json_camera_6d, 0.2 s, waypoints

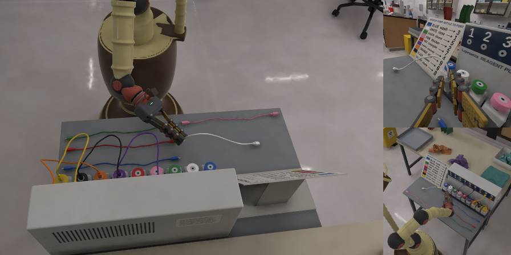R -40 31 1225, 74 67 -4, -52 54 -66, 14. Base. Camera 1904, 8 -56 -82
{"arm": {"position": [-0.040, 0.031, 1.225], "rotation": [0.425, -0.510, -0.748, -0.523, 0.536, -0.663], "gripper": 0.014}, "base": [0.000, 0.000, 0.000]}

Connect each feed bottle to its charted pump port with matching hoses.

{"arm": {"position": [-0.038, 0.052, 1.196], "rotation": [0.207, -0.564, -0.799, -0.651, 0.530, -0.543], "gripper": 0.000}, "base": [0.000, 0.000, 0.000]}
